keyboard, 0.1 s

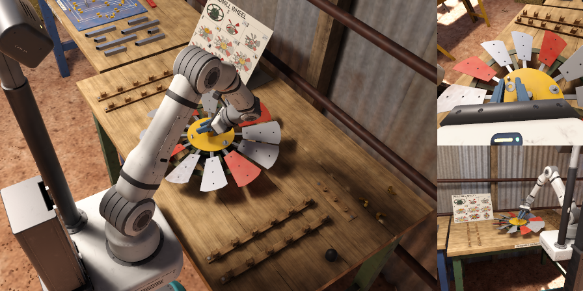R -36 1068 1084, -70 67 26, 39 5 92, 22. Base. Camera 1202, 2 73 68, 100 -2 0

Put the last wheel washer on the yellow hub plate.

> a8 f6 w1 i1 q1 j1 x22
